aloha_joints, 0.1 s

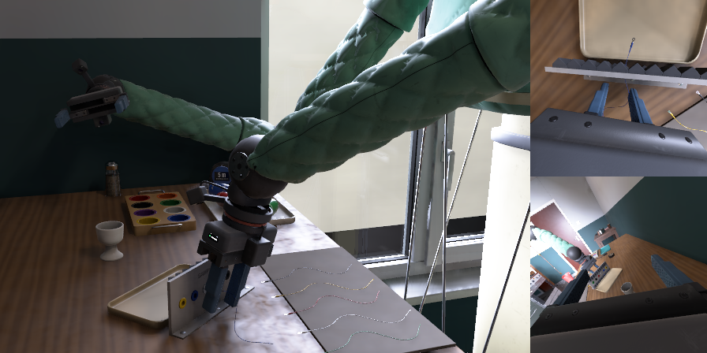R joints 22 23 2 88 101 -74 126, 859 -304 244, 38 92 -7, 89 -38 -23, 110. L joints 83 39 -117 99 -115 48 4, 782 162 32, 24 -12 -96, -91 -38 -17, 36. Torso joints 814. Camera 1098 892 431, -45 -85 -26, -88 47 1
[1.448, 0.688, -2.037, 1.733, -2.003, 0.843, 0.066, 0.33, 0.392, 0.403, 0.039, 1.530, 1.762, -1.288, 2.207, 1.00, 0.814]

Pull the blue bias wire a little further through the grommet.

[1.449, 0.704, -2.046, 1.721, -1.937, 0.786, -0.131, 0.33, 0.393, 0.402, 0.039, 1.530, 1.761, -1.287, 2.208, 1.00, 0.814]
